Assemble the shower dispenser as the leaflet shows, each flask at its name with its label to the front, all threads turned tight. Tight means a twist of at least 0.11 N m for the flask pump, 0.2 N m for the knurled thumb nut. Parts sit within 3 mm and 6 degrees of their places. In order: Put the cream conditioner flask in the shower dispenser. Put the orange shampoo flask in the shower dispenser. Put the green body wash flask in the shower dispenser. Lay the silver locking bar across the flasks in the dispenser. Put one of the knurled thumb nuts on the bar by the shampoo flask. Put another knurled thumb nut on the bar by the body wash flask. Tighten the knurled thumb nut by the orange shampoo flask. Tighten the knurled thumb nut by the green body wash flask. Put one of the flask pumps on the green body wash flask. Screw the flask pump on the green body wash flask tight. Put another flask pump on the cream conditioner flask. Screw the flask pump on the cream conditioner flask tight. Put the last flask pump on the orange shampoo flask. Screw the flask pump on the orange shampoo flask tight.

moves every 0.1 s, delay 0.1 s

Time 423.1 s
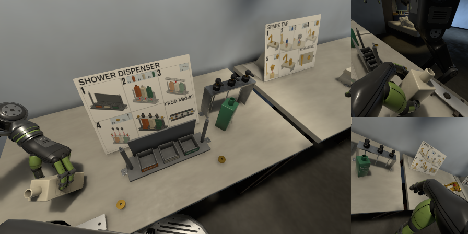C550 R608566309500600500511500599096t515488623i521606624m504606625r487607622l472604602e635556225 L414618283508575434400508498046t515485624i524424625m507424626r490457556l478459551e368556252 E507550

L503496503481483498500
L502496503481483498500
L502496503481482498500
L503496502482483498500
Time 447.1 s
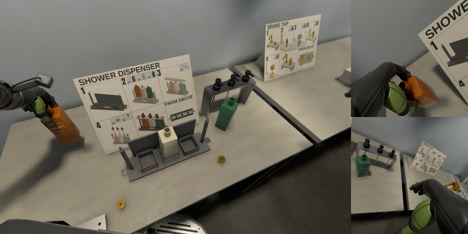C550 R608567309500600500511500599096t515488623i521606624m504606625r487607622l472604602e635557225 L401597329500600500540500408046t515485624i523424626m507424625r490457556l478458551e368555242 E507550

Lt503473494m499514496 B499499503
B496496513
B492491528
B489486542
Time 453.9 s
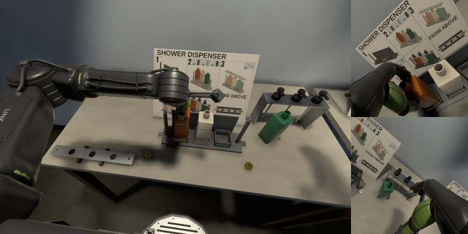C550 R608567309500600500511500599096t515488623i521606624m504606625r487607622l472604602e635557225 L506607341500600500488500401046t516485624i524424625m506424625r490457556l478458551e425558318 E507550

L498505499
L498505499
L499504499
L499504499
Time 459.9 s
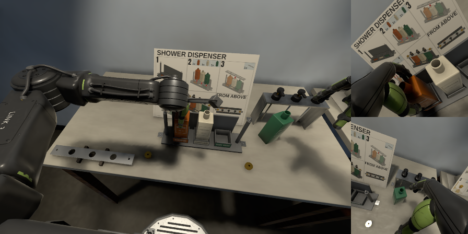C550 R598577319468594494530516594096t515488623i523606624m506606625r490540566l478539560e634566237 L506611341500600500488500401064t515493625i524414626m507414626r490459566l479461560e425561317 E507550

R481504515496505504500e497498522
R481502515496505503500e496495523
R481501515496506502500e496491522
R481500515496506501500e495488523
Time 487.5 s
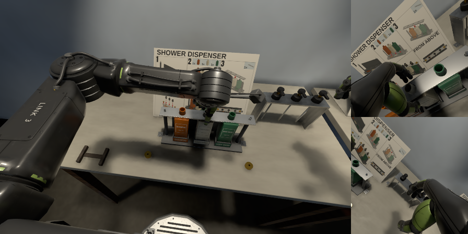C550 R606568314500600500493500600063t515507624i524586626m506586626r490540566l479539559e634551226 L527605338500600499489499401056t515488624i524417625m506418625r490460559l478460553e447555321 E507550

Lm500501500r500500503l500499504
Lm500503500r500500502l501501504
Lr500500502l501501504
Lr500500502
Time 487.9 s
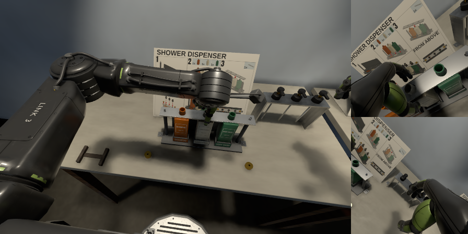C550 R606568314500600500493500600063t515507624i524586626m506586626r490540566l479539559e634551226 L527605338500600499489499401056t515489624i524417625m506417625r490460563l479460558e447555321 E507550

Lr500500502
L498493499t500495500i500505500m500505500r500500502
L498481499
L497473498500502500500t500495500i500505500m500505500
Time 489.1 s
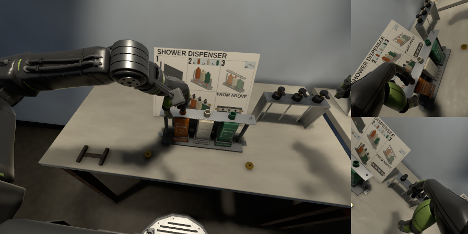C550 R606567314500600500493500600063t515507624i524586626m506586626r490540566l479539559e635550226 L497591327499600500425499434034t515477624i523428626m506428625r490460565l478461559e407552310 E507550

L454528480499539499500m500499500
L461539482499538500500
L471551486499538500500
L481556490500534500500
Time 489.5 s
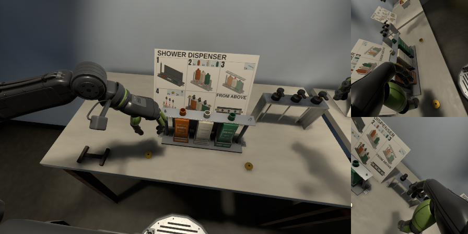C550 R606569314500600500493500600063t515507624i524586626m506586626r490540566l479539559e635551226 L478607319499600500401499487040t515481625i523426625m506426625r490459566l478461559e385560291 E507550

L488558494500519500500
L492553497500506500500
L495540499
L497526500e501506500
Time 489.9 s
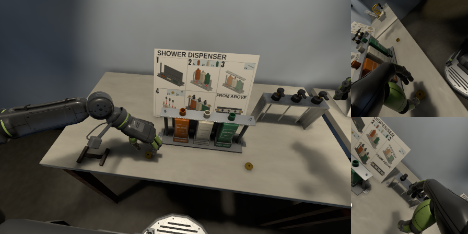C550 R606569314500600500493500600063t515507624i524586626m506586626r490540566l479539559e635551226 L474631317500600500401500511040t515481625i523426625m506426625r490459566l478461559e384570288 E507550

L498512499
hold
hold
L499499500
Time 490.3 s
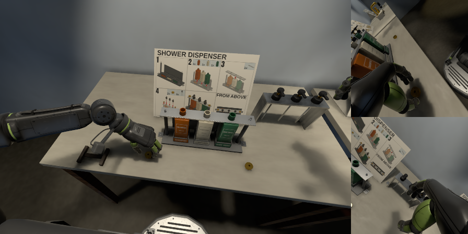C550 R606569314500600500493500600063t515507624i524586626m506586626r490540566l479539559e635551226 L473636317500600500401500511040t515481625i523426625m506426625r490459566l478461559e385572288 E507550

L499502501
L500504501
L500504501
L500504500
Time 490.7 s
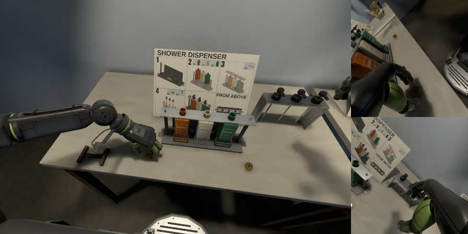C550 R606569314500600500493500600063t515507624i524586626m506586626r490540566l479539559e635551226 L473637318500600500401500511040t515481625i523426625m506426625r490459566l478461559e385572288 E507550

L499505500
L499505500
L500504499
L500504499
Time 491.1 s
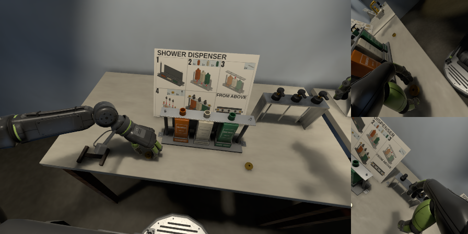C550 R606569314500600500493500600063t515507624i524586626m506586626r490540566l479539559e635551226 L473639318500600500401500511040t515481625i523426625m506426625r490459566l478461559e386573289 E507550

L499505499
L499505499
L499505499
L499505499
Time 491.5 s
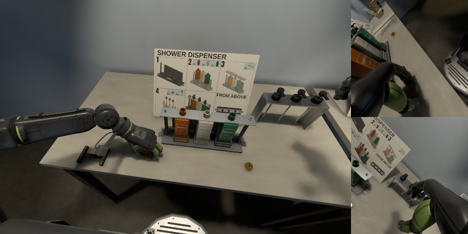C550 R606569314500600500493500600063t515507624i524586626m506586626r490540566l479539559e635551226 L473642318500600500401500511040t515481625i523426625m506426625r490459566l478461559e386574289 E507550

L499505499
L499499499
Lt499499499m500499500
hold
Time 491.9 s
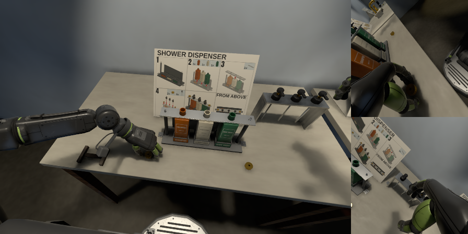C550 R606569314500600500493500600063t515507624i524586626m506586626r490540566l479539559e635551226 L473642318499600500401499511040t515481625i523426625m506426625r490459566l478461559e386575289 E507550

hold
hold
hold
L500498499
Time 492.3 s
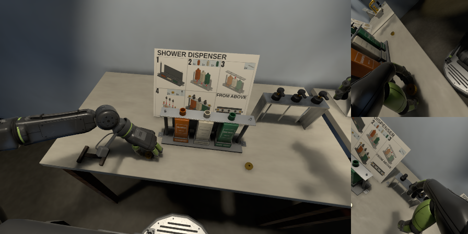C550 R606569314500600500493500600063t515507624i524586626m506586626r490540566l479539559e635551226 L473643318500600500401500511039t515480624i524426625m506425625r490459566l478461559e386575289 E507550

hold
hold
L499498499
hold
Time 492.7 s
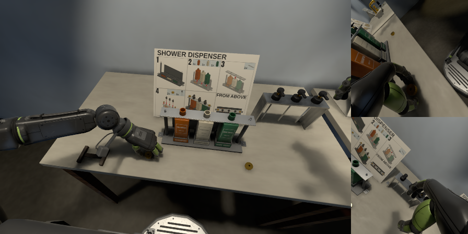C550 R606569314500600500493500600063t515507624i524586626m506586626r490540566l479539559e635551226 L473642318500600500401500511039t515480624i524426625m506425625r490459566l478461559e386575289 E507550

hold
Lt500495500i500505500m500506500
Lt500489500i500512500m500512500
Li500512500m500512500
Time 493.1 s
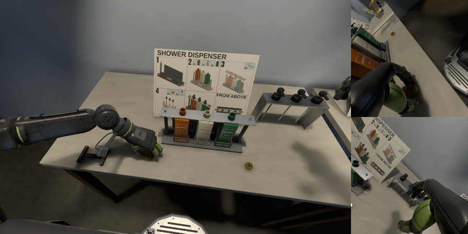C550 R606569314500600500493500600063t515507624i524586626m506586626r490540566l479539559e635551226 L473642318500600500401500511034t515478624i524429625m506429625r490459566l478461559e386575289 E507550

Lt500491501i500505500m500505500
Lt501499499m500501499
Lt501491497i499504498m500504497r500500498l501500499
Lt502484494i499508497m500508496r500500497l501500497
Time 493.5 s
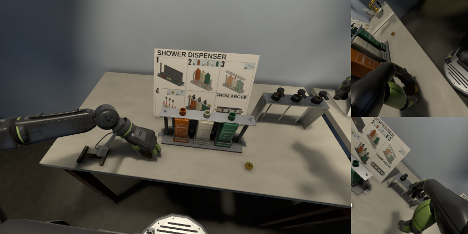C550 R606569314500600500493500600063t515507624i524586626m506586626r490540566l479539559e635551226 L473642318500600500401500511022t515472625i524435626m506435625r490459566l478461559e386575289 E507550

Lt502482494i499509497m500509497
Li499510497m499509497r500500497l501500497
Lr500500497
Ll500500498
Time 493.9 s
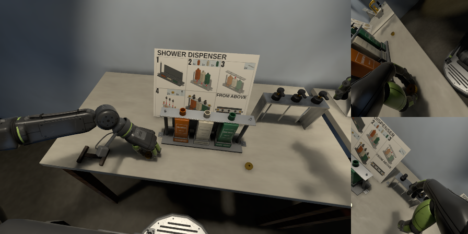C550 R606569314500600500493500600063t515507624i524586626m506586626r490540566l479539559e635551226 L473642318500600500401500511019t516470623i524436625m506436625r490460562l479461556e386575289 E507550

Lr500500497l500500498
hold
R498500499500499500500t500506500i500495500m500494500 L499497500t500484495r500499497l500499498
R493508498500492500500t500512500i500489500m500488500 L499489499
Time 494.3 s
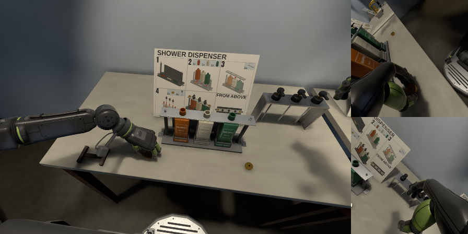C550 R606569314500600500493500600063t515508624i524586626m506586626r490540566l479539559e635551226 L473642318500600500401500511019t516470623i524436625m505437625r490460559l479461553e386575289 E507550

R486519496500484500500t500501500i500500499m500499500 L499481500
R479532494500475500500t500509499i500496499m500496499r500500499l500500499 L494476502500496500500r499499499l500499499
R473541492500467500500t500503500i500495500m500496500r499500500l500500501 L487473504500491500500
R468546490500462500500i500495501m500495500r500500501 L479468507500485500500
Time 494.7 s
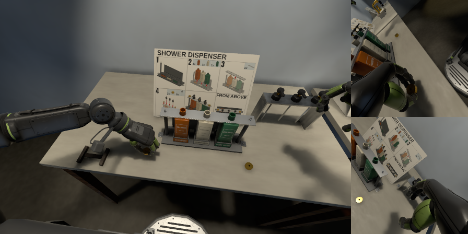C550 R599580313500600499464501593047t515517624i524579625m506579625r490540565l479539559e635554224 L471634319499600500400499507019t515470623i524436625m505436625r490458557l478459552e384572288 E507550

R466549489500460501500t500502500i500499500m500499500r500500501l500500501 L473463510500480499500r500499499l500499499
R467551490501459501500t501514498i499494499m500494498r500500498l501500498 L470461512500477499500
R468552491501461501500t500499500i500499500m500499500r500500499l501500500 L469461512500476500500
R469553492500471500500t500497500 L468461512500477500500
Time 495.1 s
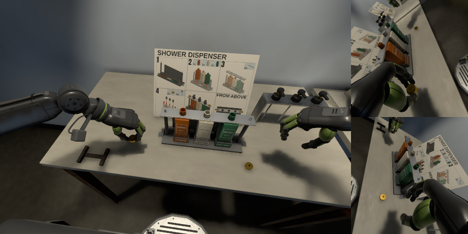C550 R585602309500600500417500556032t516525624i523573625m506572624r490540565l479539559e635553227 L460618324500600501403500476019t515470623i524436625m505436625r490457556l478458551e377564277 E507550

R471553494500483500500r500500501l500500501 L468461512499477500500
R473551496e499508526 L468461512499477500500
R476546498501498501500 L468461511500477500500
R482536500 L467460509500477500500
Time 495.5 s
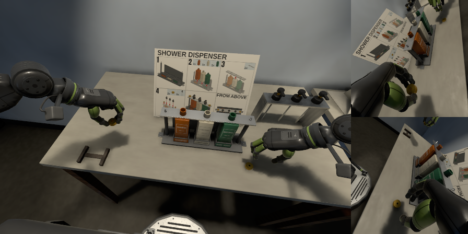C550 R573625307500600499407501537040t515519624i524574626m506574625r490540566l479539560e635552240 L446601329500600500417500443019t515470623i524436625m505436625r490457556l478458551e371557265 E507550

R489525502501500500500 L466460508500476500500
R494513501 L466461507500476500500
L467462506500477501500
R500499499 L468462505500478501500t499484495i498510497
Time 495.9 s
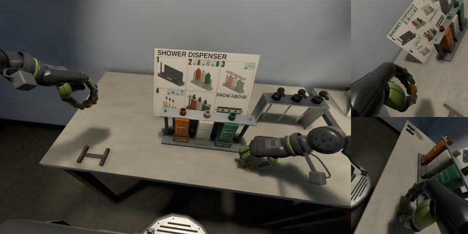C550 R569634308500600500407500536040t515519624i524574626m506574625r490540566l479539560e633554248 L431584333501600500443500418019t515470623i524436625m505436625r490457556l478458551e369554257 E507550

L469464504500479500500
L475471503500483500500
L483480502500488501500
L492489501500494501500
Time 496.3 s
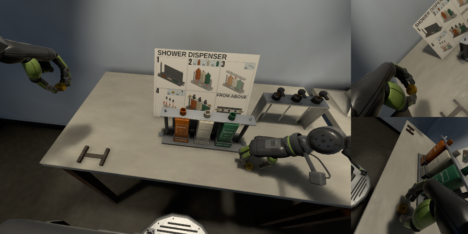C550 R569634308500600500407500536040t515519624i524574626m506574625r490540566l479539560e633554248 L419570335501600500469500405019t514471623i524437625m505436625r490457556l478458551e369553256 E507550

hold
hold
hold
hold
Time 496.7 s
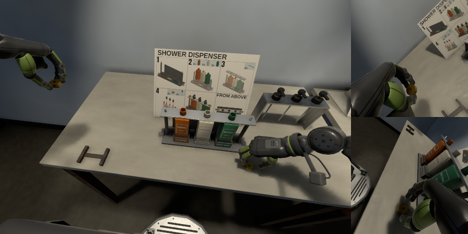C550 R569634308500600500407500536040t515519624i524574626m506574625r490540566l479539560e633554248 L417569335500600500472500404019t514471623i524437625m505436625r490457556l478458551e369553256 E507550

hold
L501499499
hold
L501499499
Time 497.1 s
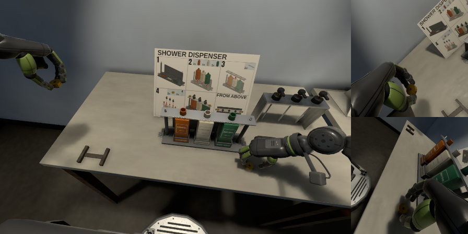C550 R569634308500600500407500537040t515519624i524574626m506574625r490540566l479539560e633554248 L417569335500600500472500404019t514471623i524437625m505436625r490457556l478458551e369553256 E507550

hold
Lt502483495m501509497
hold
R500501500
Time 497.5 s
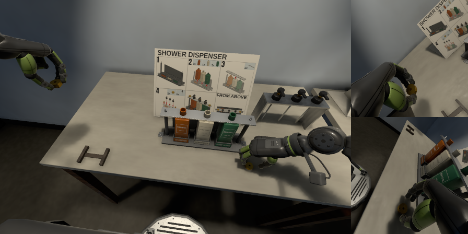C550 R569634308500600500407500537040t515519624i524574626m506574625r490540566l479539560e633554248 L418569335500600500472500404019t514471623i524437625m506436625r490457556l478458551e369553257 E507550

R499504501
R499505502
R500505501
R500504501
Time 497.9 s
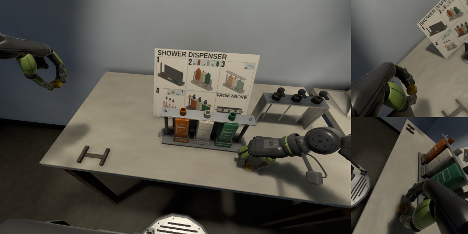C550 R568636308500600500407500536040t515519624i524574626m506574625r490540566l479539560e633554249 L418569335500600500472500404019t514471624i524437625m507436625r490457556l478458551e369553257 E507550

R500504500
R500504499
R500505499
R500505499
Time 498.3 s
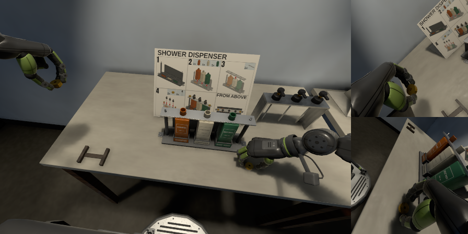C550 R568638309500600500407500537040t515519624i524574626m506574625r490540566l479539560e633555250 L418569335500600500472500404019t514471624i524437625m507436625r490457556l478458551e369553257 E507550

R500505499
R500505499
R500505499
R501505499
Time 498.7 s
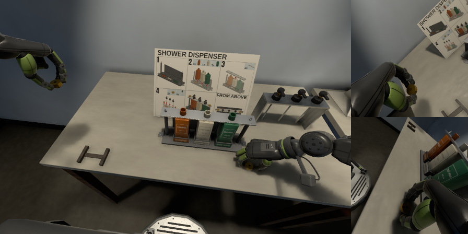C550 R568641309500600500407500537040t515519624i524574626m506574625r490540566l479539560e632556251 L418569335500600500472500404019t514471624i524437625m507436625r490457556l478458551e369553257 E507550

R501504499
R501499499
Rm500501500
hold
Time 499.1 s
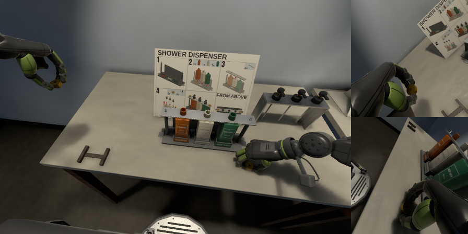C550 R568641309500600500407500537040t515519624i524575626m506574625r490540566l479539560e632556252 L418569335500600500472500404019t514471624i524437625m507436625r490457556l478458551e369553257 E507550

hold
hold
hold
R500498499
